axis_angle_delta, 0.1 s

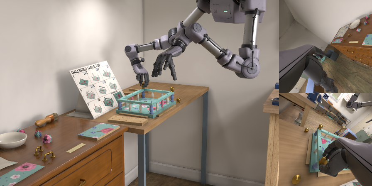R 377 -499 112, 0 0 -100, -37 93 0, 28, tips 15 25 124, 22 68 125, 5 68 125, -11 40 66, -27 37 59. L 465 288 315, 12 34 -93, -88 -40 -26, 96, tips 15 12 123, 26 -105 124, 5 -106 125, -16 -106 122, -40 -102 103. Base. Camera 910 1766 604, -21 -95 -23, -98 22 -1

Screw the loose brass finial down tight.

right position: 0.0 0.0 0.0; gripper: 2.7; thumb: 0.0 0.0 0.0; index: 0.0 0.0 0.0; middle: 0.0 -0.2 0.0; ring: 0.0 0.0 0.0; little: 0.0 0.0 -0.1
left position: 0.0 0.0 0.0
base: 0.0 0.0 0.0
